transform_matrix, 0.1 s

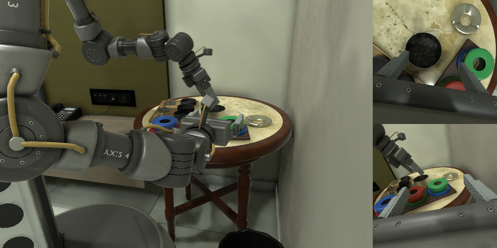R 395 -105 270, 72 69 0, 69 -72 0, 110. L 505 148 239, 49 -4 -87, -7 -100 0, 100. Base. Camera 56 -697 532, 36 85 -38, 91 -40 -4
right matrix: 0.004 0.690 0.723 0.395 0.000 -0.723 0.690 -0.105 1.000 -0.003 -0.002 0.270; gripper: 0.110
left matrix: 0.866 -0.072 0.494 0.505 -0.061 -0.997 -0.037 0.148 0.495 0.002 -0.869 0.239; gripper: 0.100
base: 0.000 0.000 0.000

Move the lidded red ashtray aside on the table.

left matrix: 0.857 -0.167 0.488 0.465 -0.144 -0.986 -0.084 0.113 0.495 0.002 -0.869 0.237
